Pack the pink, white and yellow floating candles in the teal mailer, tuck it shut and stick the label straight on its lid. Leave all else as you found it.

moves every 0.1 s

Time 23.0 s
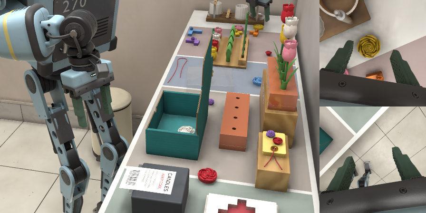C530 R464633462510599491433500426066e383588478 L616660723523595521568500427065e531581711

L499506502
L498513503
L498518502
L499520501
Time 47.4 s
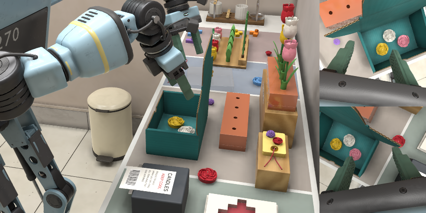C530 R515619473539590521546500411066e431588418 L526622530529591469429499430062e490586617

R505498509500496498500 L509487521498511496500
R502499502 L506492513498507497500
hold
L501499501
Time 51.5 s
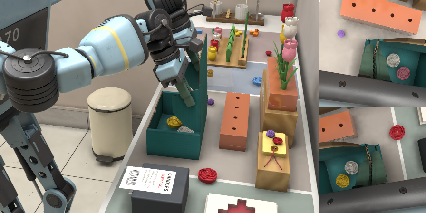C530 R520633479546588490479500402002e440592432 L531633528546588492482500402002e493591607

R488504502497500484500 L488504502497499484500
R487506502496500482500 L487506502496499482500
R487507503496500482500 L487508503496500482500
R488508503496500482500 L487509503496500482500e494512508
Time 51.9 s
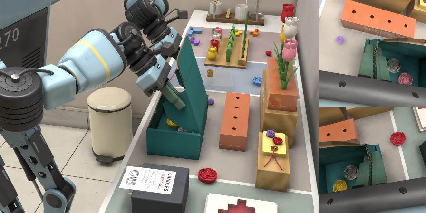C530 R515636480568572486480500402002e434599425 L526635529568572488482500402002e490596612

R488509503496500481500 L487509502496500482500e495513505
R489509502496500482500 L489510502496500483500e495515503
R491510502496500484500 L490510501496500485500
R494506502497501488500 L493507501497500488500
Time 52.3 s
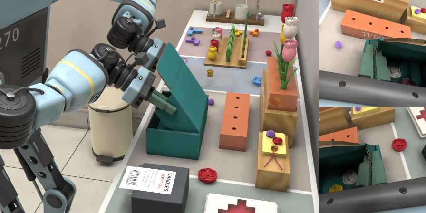C530 R510639481584552483480500402002e429606422 L521639530584552485483500402002e488602613

R496504501498501492500 L495505500498500492500
R499502501499500496500 L497503500
hold
L500501499
hold
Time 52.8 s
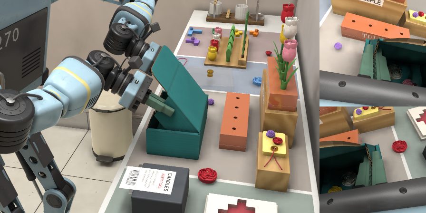C530 R509640481586547482480501402002e428609422 L520640530587547485483500401002e487605613

R500500500499500500520
hold
hold
hold
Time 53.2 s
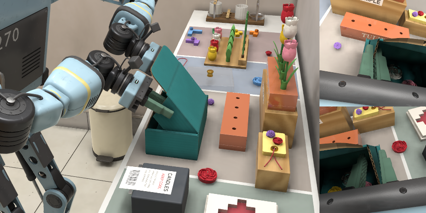C530 R509640481586547482480500402022e428609422 L520640530587547485483500402002e487605613

R499499500
R494496502e501496499
R487492503e500495497
R477487505499498500500e498494494
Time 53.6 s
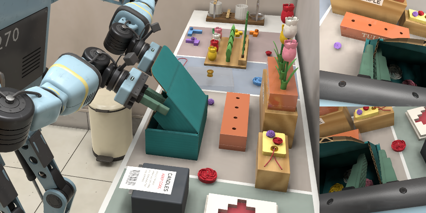C530 R505638482586547482480500402022e428608422 L520640530587547485483500402002e487605613

R471482507496495501504
R475479508490489503500
R482478509485484506503
R486479509482481506500
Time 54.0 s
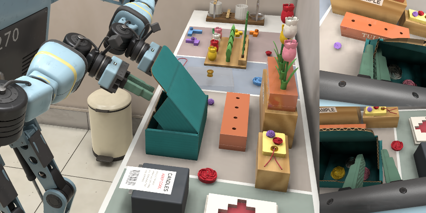C530 R495629486586549490499483402029e428601417 L520640530587547485483500402002e487605613

R487479509482480506503e501465489
R487480509482479506500e500463490
R488480508482479506500
R490482508482480507500
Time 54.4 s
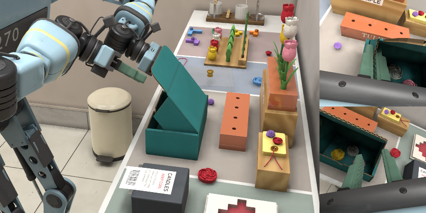C530 R490620489583556503531458415032e427586413 L520640530587547485483500402002e487605613

R492482509482480507504
R497484509482480506500
R501485510482479506500
R506487510482479506500e503466506
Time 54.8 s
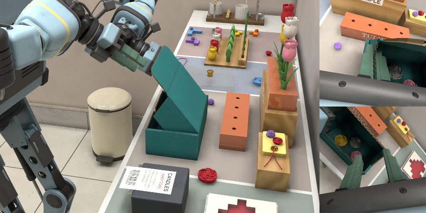C530 R489614493575565511558443442036e428572413 L520640530587547485483500402002e487605613

R509488511482480506500
R511490511483480506500
R511490510484481506500
R508493507487486504500
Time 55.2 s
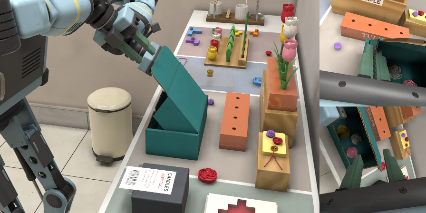C530 R493609497565574513575438476036e430560418 L520640530587547485483500402002e487605613

R505495505492491502500
R503498502496496501500
hold
R500500500500500500500
R500500500
R501501500
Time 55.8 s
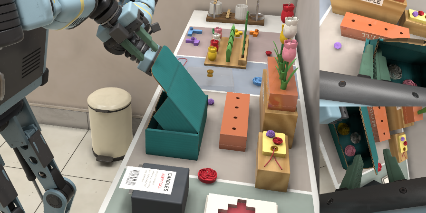C530 R494608498564576513577438484036e431557420 L520640530587547485483500402002e487605613

R504506501
R507512502500500500496
R511517503
R514519503500500499495
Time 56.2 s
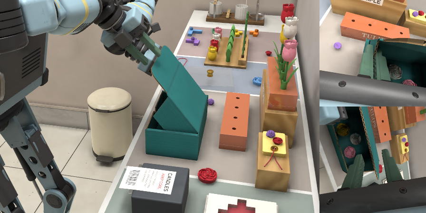C530 R497613499563576513577438484032e433561421 L520640530587547485483500402002e487605613

R514517503
R511513503
R506508501
R502502500
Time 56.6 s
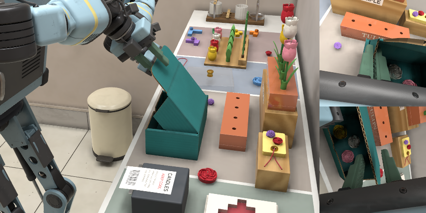C530 R502619500564576513577438484030e436565423 L520640530587547485483500402002e487605613

hold
R500500500500500500470
R500500500
hold
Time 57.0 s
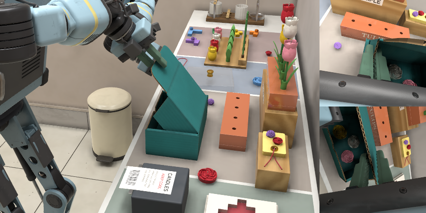C530 R502619500564576513577438484008e436565423 L520640530587547485483500402002e487605613

hold
hold
hold
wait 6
L500501500499500499520
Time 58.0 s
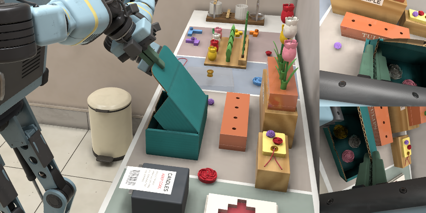C530 R502619500564576513577438484002e436565424 L520640530587548485483500402002e488605613

hold
L500500500
L500499500500500500500
L496497501
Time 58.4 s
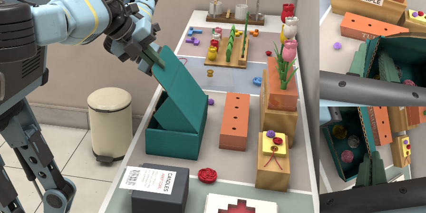C530 R502619500564576513577438484002e436565424 L520640530587547485483500402022e487605613

R500500500 L490494502
L482489506500500502496
L476482511501500505500e501490506
L482479518503501511486e499484514
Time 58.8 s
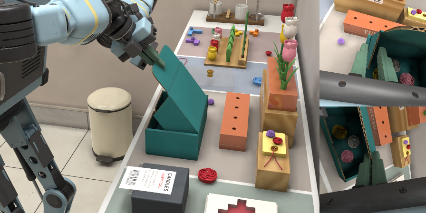C530 R502619500564576513577438484002e435564424 L513635532585550485482500402018e487604614

L496479523506502520500e497477525
L507481522508505524495
L516483510511512521500
L521488498513520517500
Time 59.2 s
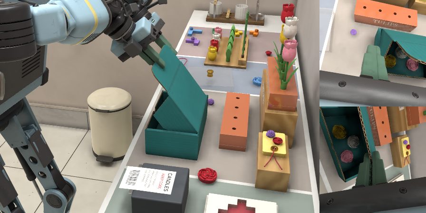C530 R502618500564576513577438484002e435564424 L515627540565575485473504404000e486593624

L523491489513524514500
L524493486512526511500
L524494484512527510500
L522495482513527510500
